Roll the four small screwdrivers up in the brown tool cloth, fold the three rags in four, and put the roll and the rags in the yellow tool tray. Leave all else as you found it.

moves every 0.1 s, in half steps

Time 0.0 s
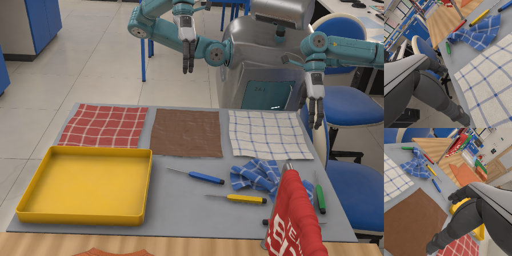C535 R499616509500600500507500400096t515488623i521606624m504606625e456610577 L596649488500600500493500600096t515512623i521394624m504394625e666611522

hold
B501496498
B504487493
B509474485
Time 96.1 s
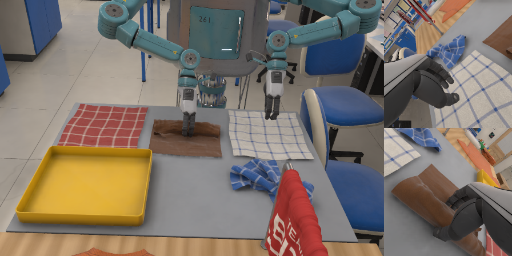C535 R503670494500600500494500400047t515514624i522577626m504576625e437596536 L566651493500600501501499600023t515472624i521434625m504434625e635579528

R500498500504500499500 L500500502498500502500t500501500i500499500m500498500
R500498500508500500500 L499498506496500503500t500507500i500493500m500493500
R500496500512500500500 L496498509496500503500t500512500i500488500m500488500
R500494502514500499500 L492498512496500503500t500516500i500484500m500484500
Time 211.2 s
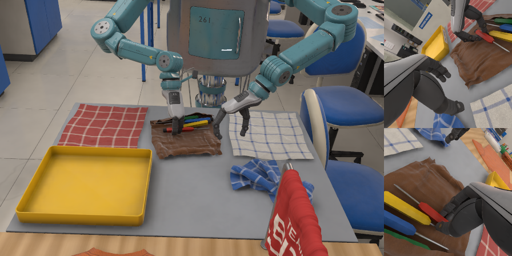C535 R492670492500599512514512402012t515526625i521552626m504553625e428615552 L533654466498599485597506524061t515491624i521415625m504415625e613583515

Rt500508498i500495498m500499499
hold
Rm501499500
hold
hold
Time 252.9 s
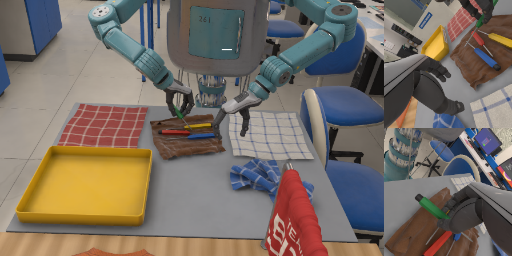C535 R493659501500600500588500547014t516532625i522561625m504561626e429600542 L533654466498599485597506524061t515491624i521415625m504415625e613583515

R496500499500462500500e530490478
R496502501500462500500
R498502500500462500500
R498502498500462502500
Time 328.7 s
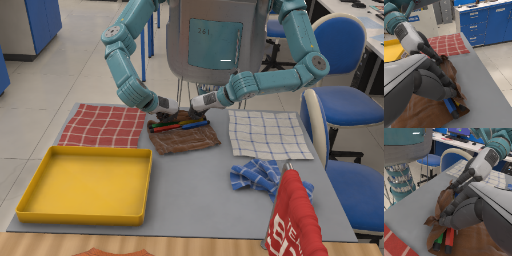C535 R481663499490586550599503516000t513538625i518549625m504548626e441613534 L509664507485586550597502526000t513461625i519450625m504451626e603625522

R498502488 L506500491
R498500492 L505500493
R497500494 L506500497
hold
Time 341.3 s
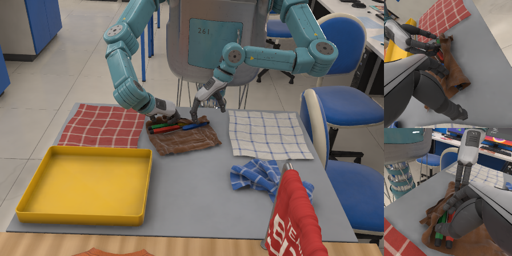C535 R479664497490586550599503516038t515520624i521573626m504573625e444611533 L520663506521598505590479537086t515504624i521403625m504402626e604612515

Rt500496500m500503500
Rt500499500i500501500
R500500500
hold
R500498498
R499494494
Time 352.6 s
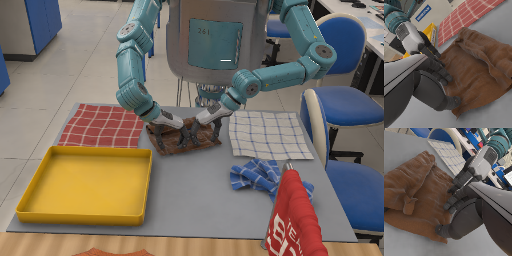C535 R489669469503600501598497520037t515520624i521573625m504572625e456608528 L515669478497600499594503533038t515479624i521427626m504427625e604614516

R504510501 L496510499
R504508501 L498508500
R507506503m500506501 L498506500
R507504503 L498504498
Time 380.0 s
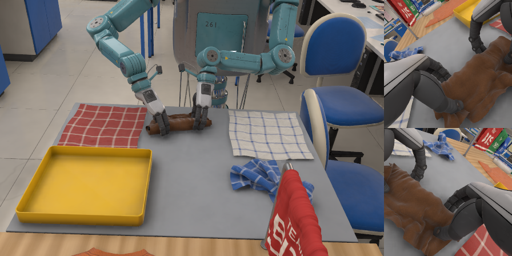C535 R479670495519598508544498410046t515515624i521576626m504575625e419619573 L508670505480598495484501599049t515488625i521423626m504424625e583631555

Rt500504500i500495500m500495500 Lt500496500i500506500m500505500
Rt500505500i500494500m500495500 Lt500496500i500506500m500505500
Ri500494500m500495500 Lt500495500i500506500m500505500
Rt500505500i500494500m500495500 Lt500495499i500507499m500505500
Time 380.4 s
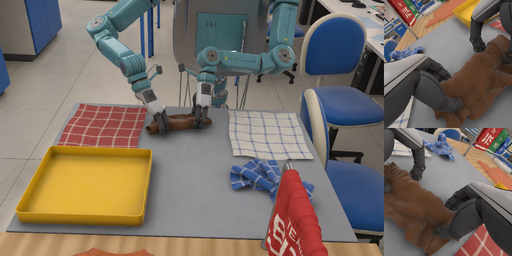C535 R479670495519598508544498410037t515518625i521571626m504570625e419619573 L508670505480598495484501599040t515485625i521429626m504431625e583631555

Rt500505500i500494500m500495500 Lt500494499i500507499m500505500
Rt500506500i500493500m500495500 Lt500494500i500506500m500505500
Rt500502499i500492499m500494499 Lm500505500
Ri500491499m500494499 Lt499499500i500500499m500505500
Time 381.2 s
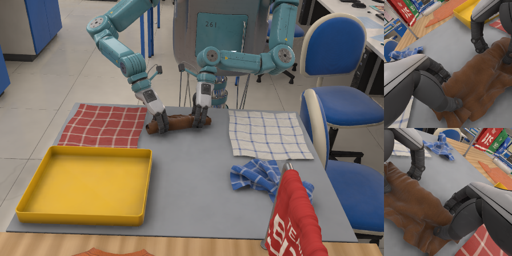C535 R479670495519598508544498410033t515515625i522564626m504562626e419619573 L508670505480598495484501599034t515485625i521432625m504439626e583631555

Rm500493499 Lm500507499
Rt500506499i499497499m500497498 Lt500492499i500502499m500503498
Rt500511499i499495499m500496498 Lt500487498i500505498m500505497
R500500500t500515498i499493498m500495497 L500500500t501483497i500507498m500506497
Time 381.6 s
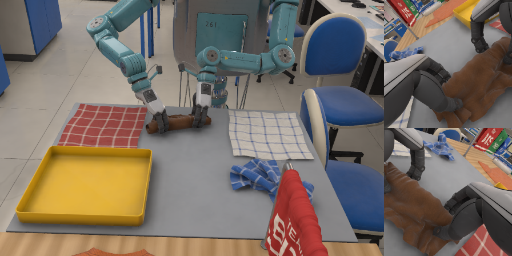C535 R479670495519598508544498410032t516515625i521563625m504561626e419619573 L508670505480598495484501599033t515484625i521434624m504439626e583631555

R500496500t500516498i500492498m500494498 L500496498
R500490500498500500500t500513498i500494498 L500490498
R500484498496500499500t500511498m500495498 L500484498498500498500t500491499i500501500m501505498
R502482498495500497500t500512498i500493498 L500482498493500497500t499496500i500500501m501503499
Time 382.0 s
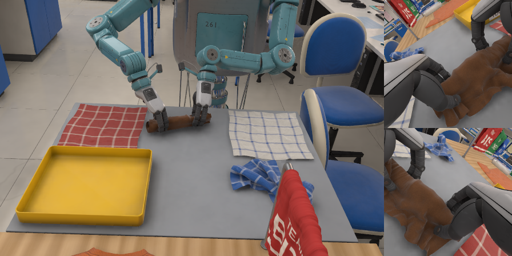C535 R479668495520598506544497410030t516517624i521563625m504560626e419618573 L508668505480598495484502599021t516476623i521435624m504443625e583631554

R501482496493500497500t500513498m501494498 L501480496491500498500t499498500m500501500
R501480494489500498500t500511499i500494499m501495498 L501480494491500498500t500498500i500502500m500502500
R501480494487500496500 L501480494489500496500t500495499i500504499m500504499
R502480491487500494500 L501482494487500494500t500494499i499504499m500504499
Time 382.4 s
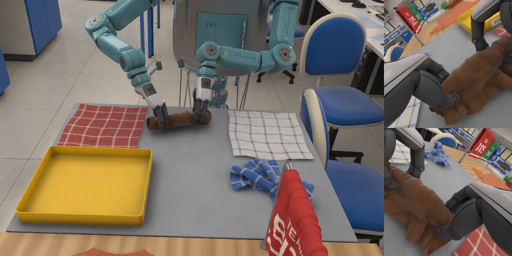C535 R480664493522598500544490411030t515517625i521563626m504560626e417618575 L508664503483598488484509598018t516474624i521437625m504444625e583630553

R502482489485500495500t501512499i499493498 L502482491485500495500t500493499i499504499m500504499
R502484489482500493500t501514498m500494497 L502482489483500495500t500492499i500505499m500505499
R502486489482500493500t501515498i500492498 L502484489482500493500t500491498i500505499e502490491
R502486489482500493500i500492497m500493497 L502486487482500493500i500505499m500505499
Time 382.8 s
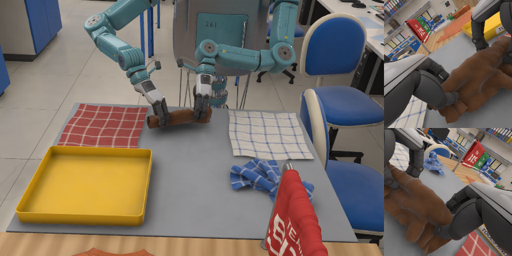C535 R480660491526596488543478413030t515517625i521562626m504560626e416618577 L509660501487596476485522596011t516470623i521439624m504448625e583628552

R504488487483500495500t501516498 L504488487483500495500t500493499i500505499
R504490489483500495500 L502490489483500495500i500505499m500504499
R504492491485500495500 L502492491485500495500t500493499i500505499
R500494492489500496500 L500494492489500496500i500506498m501504498
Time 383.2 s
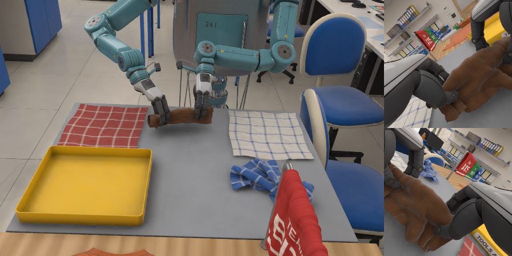C535 R481658488530593477542465416028t515517625i521561625m504559626e416619579 L509658498491593465486534593008t516468623i521440625m504450625e583628552

R501498494491500498500 L501496494493500497500t500493498i500507498m501504498
R501498496 L501498496496500499500
R502498498498500498500 Lt500492498
Ri500492498
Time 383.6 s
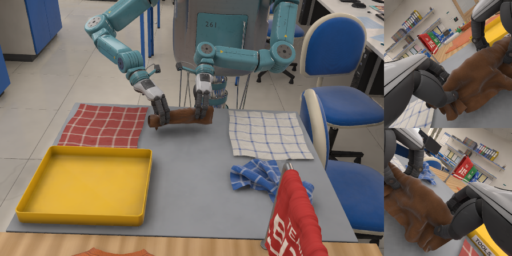C535 R481657487531591473542461418028t515517625i521561625m504559626e416620579 L510657497492592461486538592007t516468623i521441625m504450625e583627551

hold
Lm500504498
Ri499492498
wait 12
Rm500494498
hold
hold
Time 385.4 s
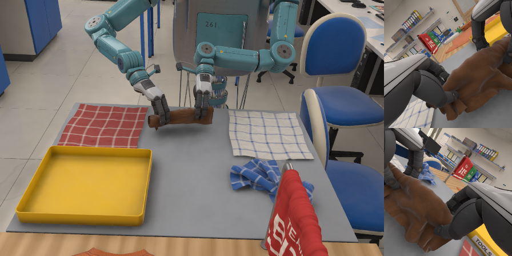C535 R481657487532591473542461418028t515517625i521561626m504559626e416620579 L510657497492592461486537592007t516468623i521441625m504450625e583627551

hold
Rm501494498
hold
hold
Rt501516497
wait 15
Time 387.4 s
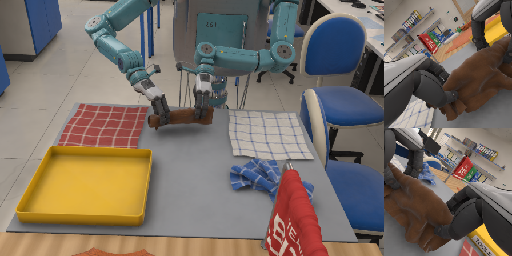C535 R481657487532591473542461418028t515517625i521561626m504559626e416620579 L510657497492592461486537592007t516468623i521441625m504450625e583627551

R500504502 L500502502
R501506504 L501506504
R501510506 L501510506
R502512508 L501510506
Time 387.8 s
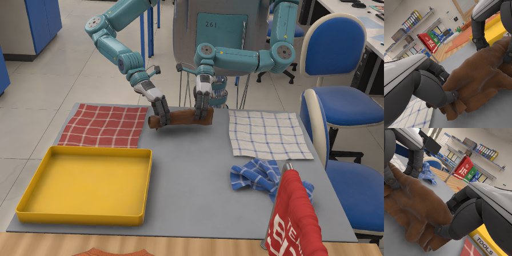C535 R481659488531591473542461418028t515517625i521561626m504559626e416621580 L510659497492592461486537592007t516468623i521441625m504450625e583628552

R502512510 L500512508
R502510510 L500512512
R502510512 L501510514
R501510516 L501508514
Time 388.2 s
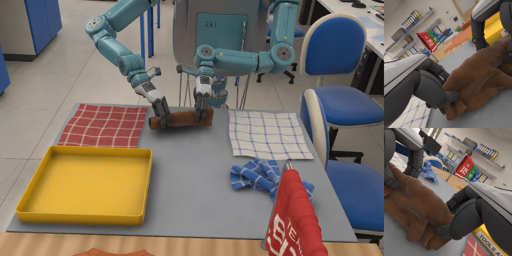C535 R482661490532591473542461418028t515517625i521561626m504559626e416622582 L510661500492592461486537592007t516468623i521441625m504450625e583630553

R501508518 L501508516
R501506516 L501506516
R501506516 L501506516
R501506516 L499508518
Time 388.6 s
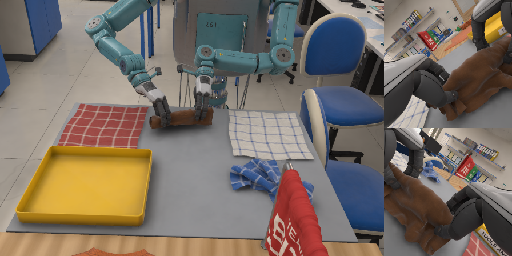C535 R482663494531591473542461418028t515517625i521561626m504559626e415622584 L510663503492592461486537592007t516468623i521441625m504450625e584631554

R501508518 L499508518e502502502
R501508516 L501508516
R501510516 L501508514
R501510516 L501510514
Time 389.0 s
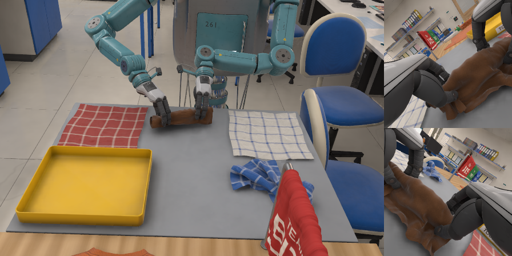C535 R482665497531591473542461418028t515517625i521561626m504559626e414623587 L510664507492592461486538592006t516467623i521441625m504451625e584632555

R501508516 L501510516
R503506516 L501512516
R503508514 L501512516
R503506514i500492498 L501512514
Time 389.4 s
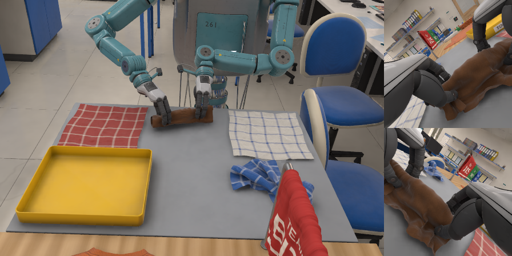C535 R482666500532591473541461418027t515517625i521560625m504558626e413624590 L510665510492592461486538592005t515466623i521441625m504450625e584634556

R500504512 L500512512
R502504510m500495498 L500512512
R502502508 L500512510
R501502506
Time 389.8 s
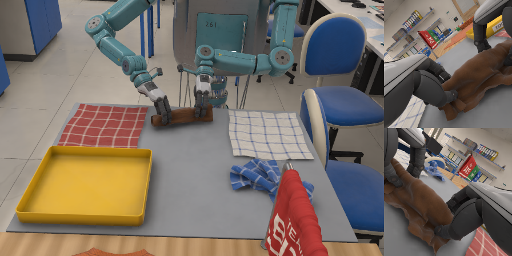C535 R482667502532591473541461418026t515517625i521560625m504557626e413624592 L510666512492592461486538591006t515466623i521441625m504449625e584634557

L501512504m500506498
hold
hold
Lm501506498
Li499507498
hold
Rt501517497
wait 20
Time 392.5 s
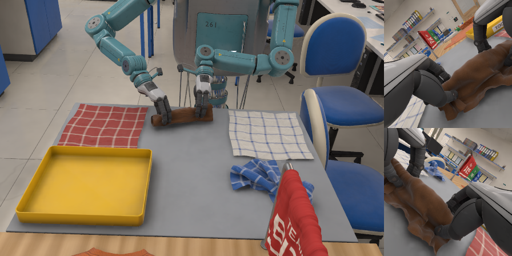C535 R482667503532591473541461418026t515517625i521560625m504556626e413624592 L510666512492592461486538591006t516466623i521442625m504449626e585635557

hold
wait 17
R502496498507500503500 L502508500506500501500
R501492494511500506500 L502504498511502502500
R502490491516500507500e500484469 L503500493515502505500
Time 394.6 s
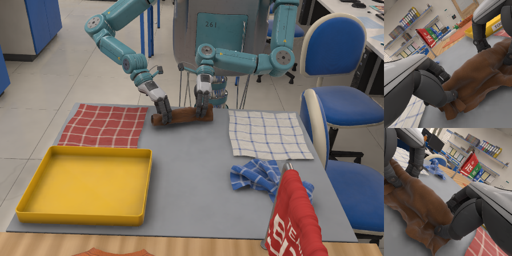C535 R482666502530593477542466416026t514517625i521560625m504556626e413623590 L511665512490593465486534593005t516466623i521442625m504450626e585634557

R502488491520500506500 L502496491520500506500
R502488489524500508500 L502496489524500508500
R504492489526500509500i499492497m500496498 L502494489526500509500t501492498e506488491
R504494489526500509500m500497499 L504496487526500509500m500504498
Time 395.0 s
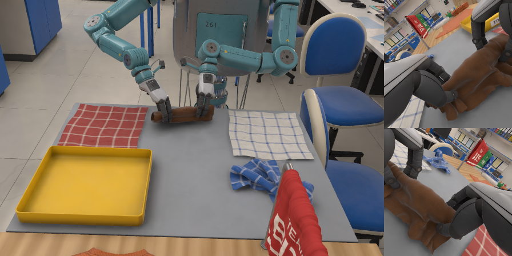C535 R483664500524597494543483411017t514524624i521558625m504553624e414620582 L511664510485597482485516598004t515467623i521443625m504452625e587633555

R504496487526500509500 L503496485526500509500
R504498487526500509500 L504498487526500509500
R504498487526500509500 L504498487526500509500
R504498487526500509500i500493499 L504498487526500509500
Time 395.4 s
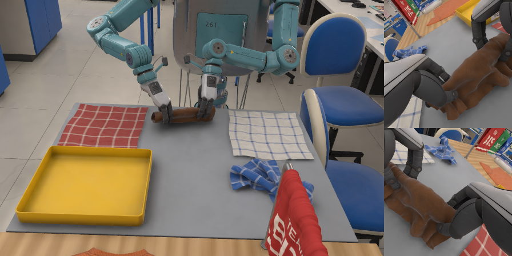C535 R483664498518598513544504410016t514525624i521558625m504552624e420619573 L512664508478598501484496599004t516467623i521443625m503452625e587631554

R504498487526500509500 L502498487526500509500
R504500487526500509500t502510499i500492498m500499500 L502500487526500509500
R504502487526498509500t502511498m500498499 L504500487526500509500
R506504487526498509500i500491497 L503502485526500509500
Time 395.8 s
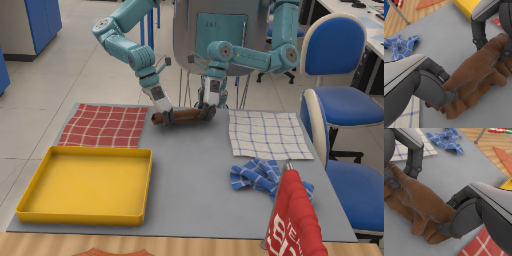C535 R484664497511594532543525413015t514524624i521558625m504551624e427617563 L512664506471594520485475596004t516466623i521443625m503452625e587630553

R506504487524500510500m500498500 L503504485526500507500
R504504487524500510500 L504504487526500509500
R504506487526500509500 L504506487524500510500
R506506487526500509500t501511498 L504506487524500510500e493484487
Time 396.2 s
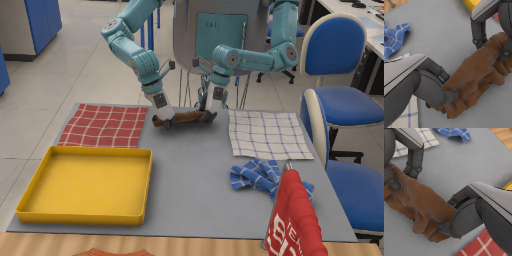C535 R484665494505586550541544420012t515526624i522557625m504550624e437614554 L512665504465586537488457589004t516466623i521443625m503452625e585628551

R506506487524500508500 L504506487526500507500e495476483
R504506487522500508500i499492498m500499499 L504506487524500508500e496470480
R502508487522500508500t501510498 L504506487522500508500e497470482
R502506489518500507500t501511498m500498500 L504506489520500506500e493474485
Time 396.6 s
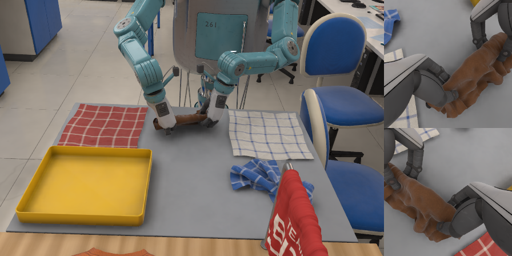C535 R485666492500577564538559429012t515526624i521557625m504549623e450610546 L513666502461576551491441580004t516467623i521443624m503452625e584622548

R502506491513500506500 L502506491515500505500e492480489
R501504494509498504500i499491497 L501504494511500504500e494484491
R502502498507498503500t501512497i499490497 L501502496507498503500
Rm500498499 L502502498
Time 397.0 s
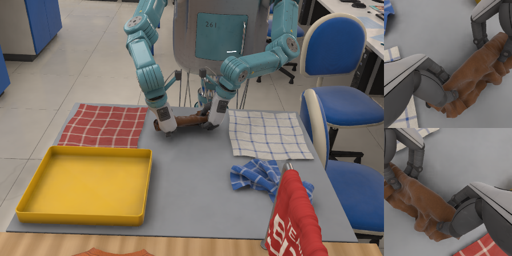C535 R485666491498572569536565433011t514526624i521556626m504548624e459606542 L513666501459571557492435576004t516467623i521443624m503452625e583618546

Lm501504499
R500500500500500500500
hold
Li500506499
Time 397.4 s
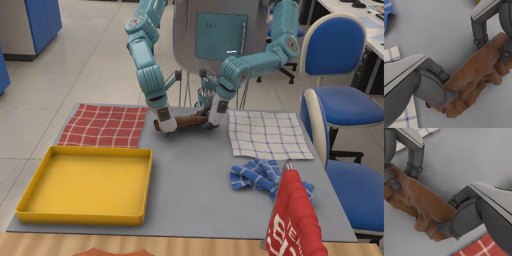C535 R485666491498572569536565433011t514526624i521556626m504547624e460606542 L513667501459571556492435576004t516467624i521443624m504452625e583619546

hold
Lt500491498
Li500506498m500505498
hold
Lt500490498i500507498
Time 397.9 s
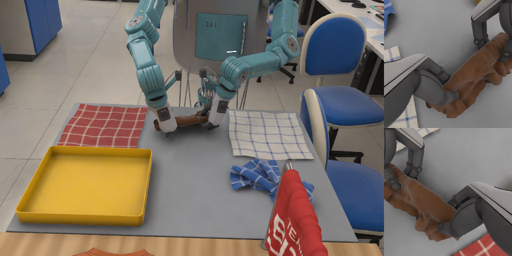C535 R485666491498572569536565433011t514526624i521556626m504547624e460606542 L513667501458571556492435576004t516467624i521444625m503453626e583619546

Lt500489497
hold
hold
hold
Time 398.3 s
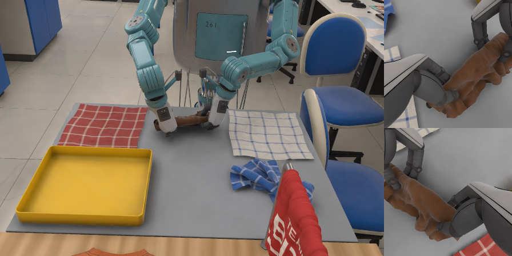C535 R485666491498572569536565433011t514526624i521556626m504547624e460606542 L513667501458571556492435576004t516467624i522444626m503453626e583619546

hold
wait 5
L500500500502502500500
hold
hold
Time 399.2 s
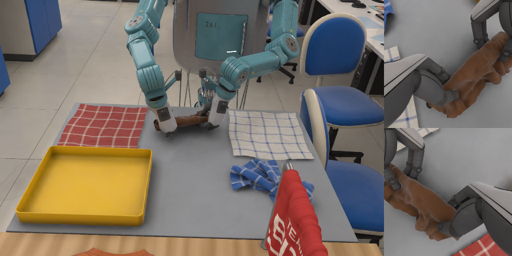C535 R485666491498572569536565433011t514526624i521556626m504547624e460606542 L513667501459571557492435575004t516467624i522444626m503453626e582618546

R500500500
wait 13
R502502498t501512498i499492498m500501501 L500500498t500491497i499506497m501503498
R501502494t501504499i500503500m500512502 L501502494t500500499i499496499m500491500e503488495
R503500493t501493500i500516500m500521502 L502500491t499513501i500483501m500478501e502484491
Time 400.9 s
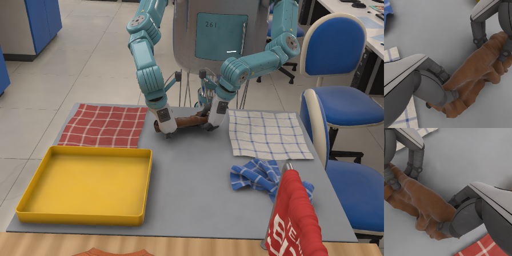C535 R485667491498572569536565433015t515526624i521559626m504554625e462605542 L513667500459571557492435575007t516467623i521441625m503448625e582617545

R503500493t501488500i500523500m500530501 L502500491t499520500i500477500m500470500e505486495
R501498494t500487500i500521499m500522500 L503498493t499518501i500481500e503490495
R501496494t500492500 L503496493i500491499m501487499e503490495
R502500491t500497500i500503499m500511500 L503500493m501488500e501490496
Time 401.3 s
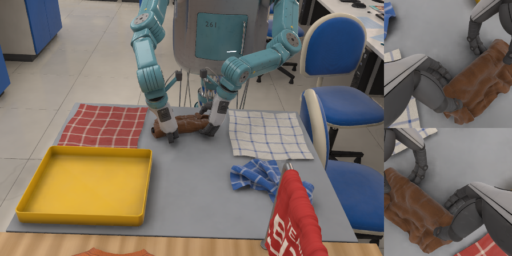C535 R486666489498572569536565433050t515514624i521582625m504575625e465603541 L514666499459571557492435576049t515487625i521420625m504426625e582614544

R502498491m500510500 L502500491m501488500e501490496
R501498494m500510500e533480494 L502498491m500489500e501488496
R501496494498500500500e526484495 L502498491498500500500m500491500e505488493
R503492483489500498500m500507501e478506504 L505492485491500498500m499493500e509486494
